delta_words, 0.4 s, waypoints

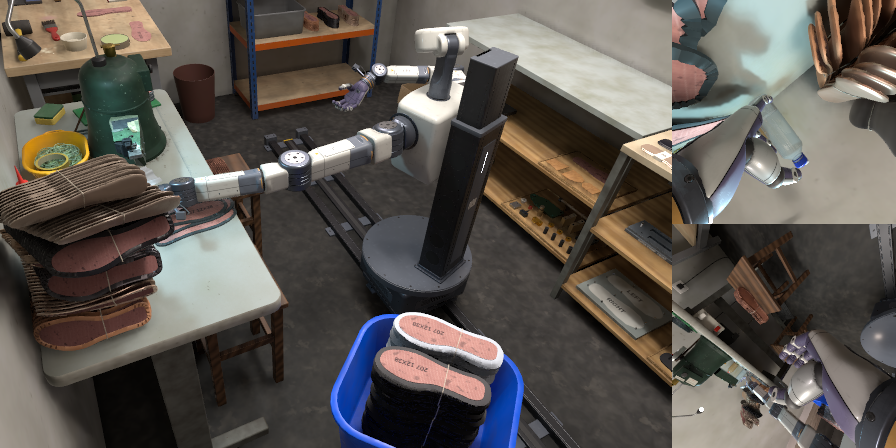R 68 964 1920, -64 -31 -71, -30 94 -15, 47, tips 15 16 124, 21 78 125, 4 78 125, -13 78 122, -28 80 110. L -552 837 1014, -70 -63 -34, 55 -78 30, 96, tips 14 -7 124, 27 -143 96, 4 -155 100, -13 -55 121, -27 -57 109. Base. Camera 1706, 4 65 76, 100 -6 0

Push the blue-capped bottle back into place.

R close 1t500500500i500500500r500500500l500500500 L left 1 away 4 ccw 1 tipleft 1t500500500i500499500m501498497r500500500l500500500 B500500500
